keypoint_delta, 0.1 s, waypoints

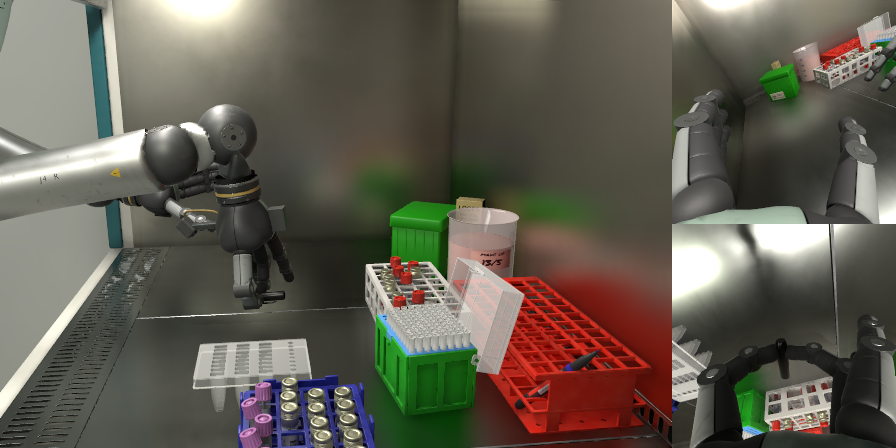R -106 325 817, 14 99 4, 13 -6 99, 5, tips 0 -14 129, 23 86 142, 0 8 129, -23 88 141. L -210 244 1115, 99 7 -13, -15 44 -89, 126, tips 0 76 145, 23 -74 147, 0 -74 147, -23 -74 147. Camera 374, 0 25 97, 100 0 0

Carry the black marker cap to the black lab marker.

R510470482520497512533493496t500516488i500498501m500479487r500497502 L500500499
